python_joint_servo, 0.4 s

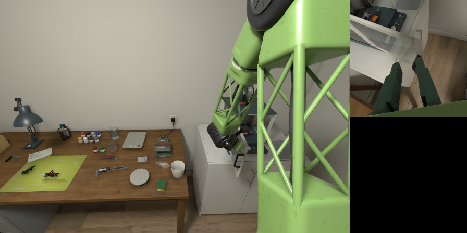R joints -16 24 140 75 -41 -22, 661 14 364, 53 -50 -68, -69 -73 0, 25. Torso joints 713. Base. Camera 27 214 906, 83 18 -53, 21 -98 0
arm.servo_j([-0.279, 0.411, 2.447, 1.311, -0.710, -0.377])
arm.gripper.move(0.025)
torso.move(0.713)
base.move(0.000, 0.000, 0.000)

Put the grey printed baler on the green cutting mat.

arm.servo_j([-0.101, 0.346, 2.406, 0.944, -0.536, -0.435])
